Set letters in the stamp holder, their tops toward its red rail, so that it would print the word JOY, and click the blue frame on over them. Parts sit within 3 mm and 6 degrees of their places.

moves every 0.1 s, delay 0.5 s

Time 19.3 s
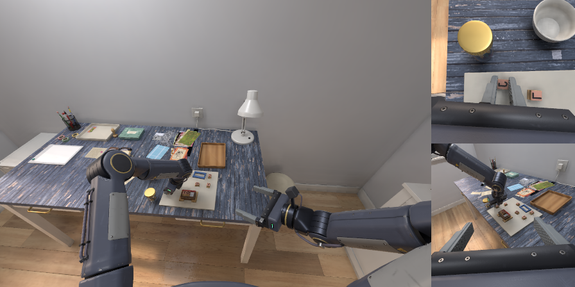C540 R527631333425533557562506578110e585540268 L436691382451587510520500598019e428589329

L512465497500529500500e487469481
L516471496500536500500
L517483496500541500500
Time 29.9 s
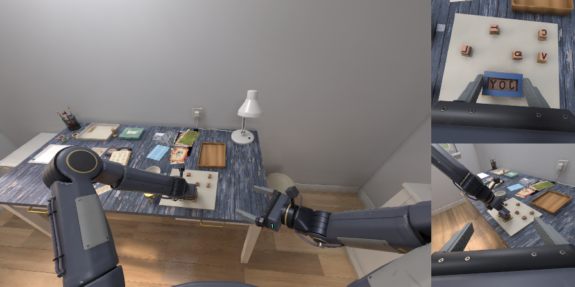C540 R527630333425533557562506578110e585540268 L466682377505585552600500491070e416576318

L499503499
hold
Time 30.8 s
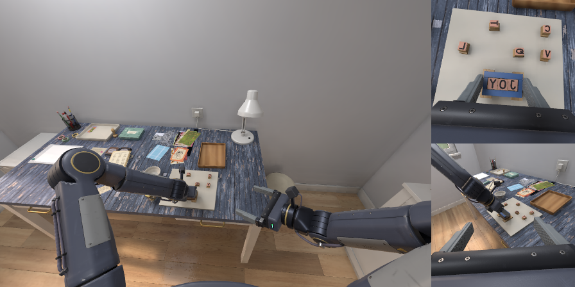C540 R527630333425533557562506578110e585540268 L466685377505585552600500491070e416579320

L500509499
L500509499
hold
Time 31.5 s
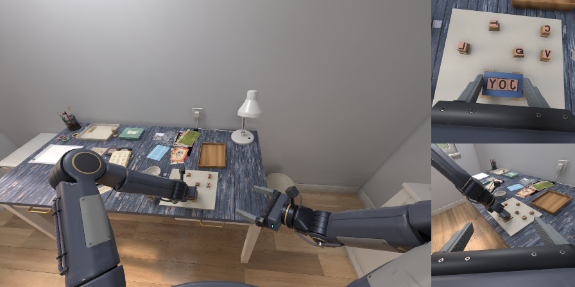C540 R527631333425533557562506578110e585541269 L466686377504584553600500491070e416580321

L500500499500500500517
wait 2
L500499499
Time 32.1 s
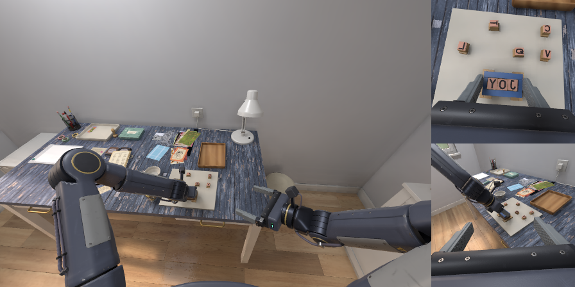C540 R527630333425533557562506578110e585540268 L466686377504585553600500491070e416579320

L500492498
L499481494
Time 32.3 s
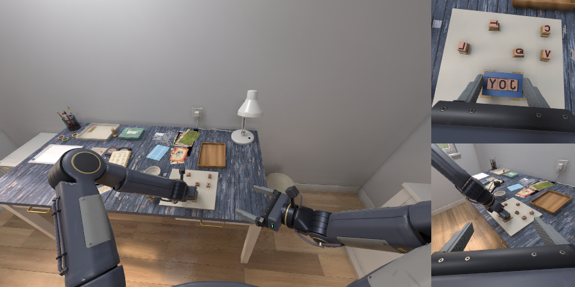C540 R527630333425533557562506578110e585540268 L466686377505585553600500491083e416579320

L499471487
L498464476
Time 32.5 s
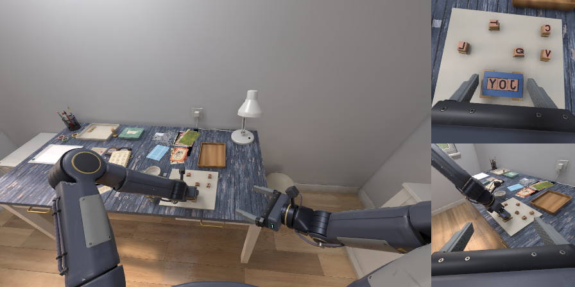C540 R527630333425533557562506578110e585540268 L466686377505585553600500491087e416579320

L496463467
L496464464
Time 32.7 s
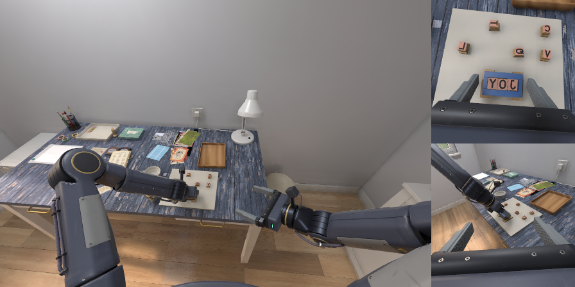C540 R527630333425533557562506578110e585540268 L466685377505585553600500491087e416578319

L496468466
L498478477
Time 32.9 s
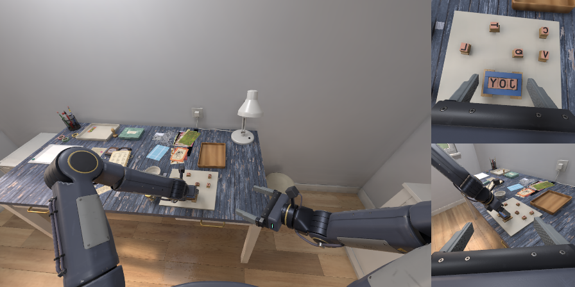C540 R527630333425533557562506578110e585540268 L466680375505585553600500491087e416572315

L498489488
L499496495499500500500
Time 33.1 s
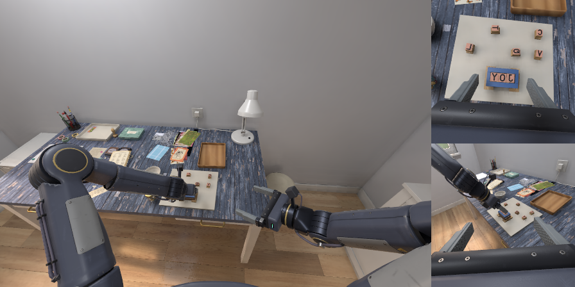C540 R527630333425533557562506579110e585540268 L465672369505585553600500491087e415564309

L500499498
hold
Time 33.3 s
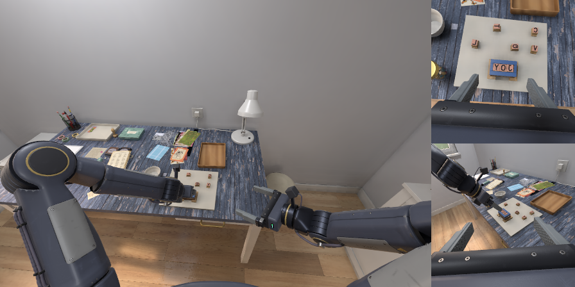C540 R527630333425533557562506579110e585540268 L464664361505585553600500491087e414557301

hold
hold
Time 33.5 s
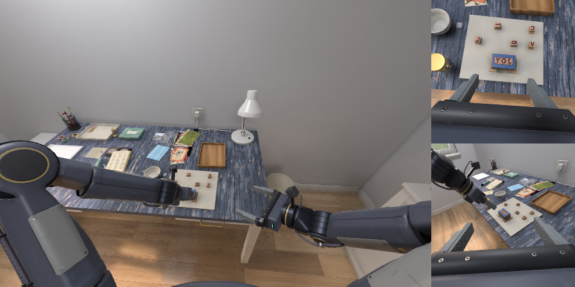C540 R527630333425533557562506578110e585540269 L464660357505585553600500491087e415554297

hold
hold
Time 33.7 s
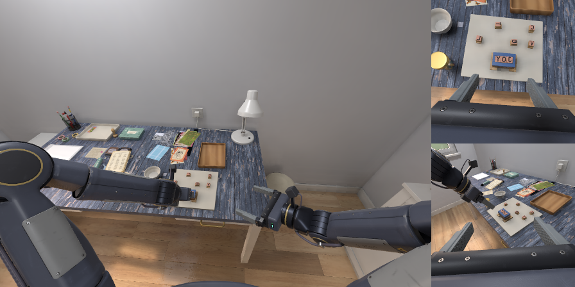C540 R527630333425533557562506578110e585540268 L464660357505585553600500491087e415554297

hold
hold
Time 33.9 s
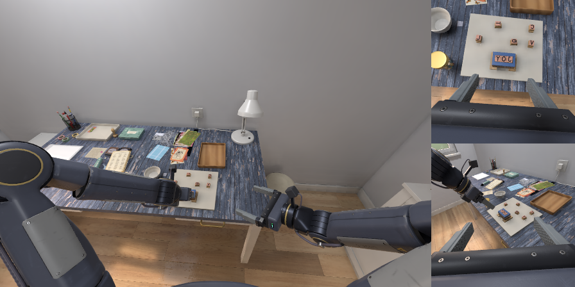C540 R527630333425533557562506578110e585540268 L464660357505585552600500491087e415554297

hold
hold
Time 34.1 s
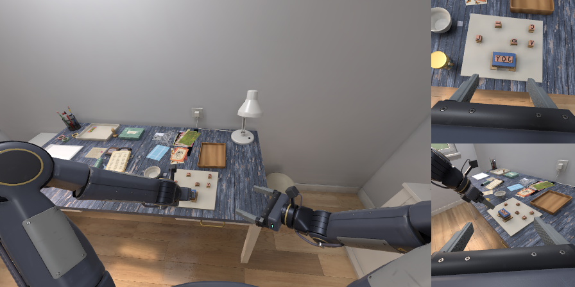C540 R527630333425533557562506578110e585540268 L464660357505585552600500491087e415554297

hold
hold
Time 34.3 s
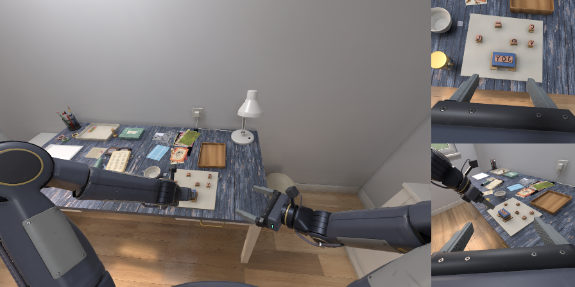C540 R527630333425533557562506578110e585540268 L464660357505585552600500491087e415554297

hold
hold
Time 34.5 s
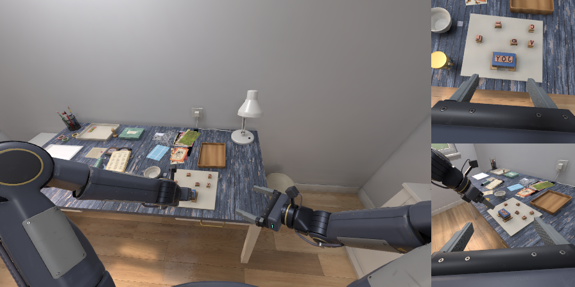C540 R527630333425533557562506578110e585540268 L464660357505585552600500491087e415554297

done
